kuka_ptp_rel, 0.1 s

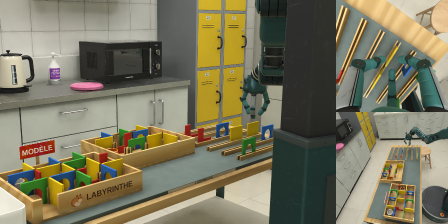R joints 38 45 55 36 -67 116, 601 -336 125, 17 -12 -98, -94 -31 -12, 34, tips 0 -26 152, 21 12 152, -22 13 153. Torso joints 716. Base. Camera -803 723 486, 88 -42 -20, -43 -90 0

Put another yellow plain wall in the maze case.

PTP_REL {A1 0.12, A2 0.50, A3 -2.60, A4 0.72, A5 1.62, A6 -1.52}
GRIP(34.3)
